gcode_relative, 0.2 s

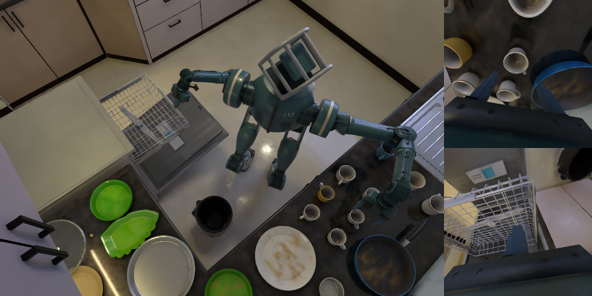R 117 -545 781, 43 -22 -88, 47 88 1, 0. L 369 505 957, 27 -10 -96, 38 93 1, 80. Base. Camera 851 72 2158, -39 -18 -90, -41 91 0

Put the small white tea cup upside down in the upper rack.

T1 G91 G1 X0.0 Y0.0 Z0.0 A0.0 B0.0 C0.0 S0.1
T2 G91 G1 X-0.8 Y-0.5 Z-4.8 A0.0 B0.0 C-0.5 S80.0
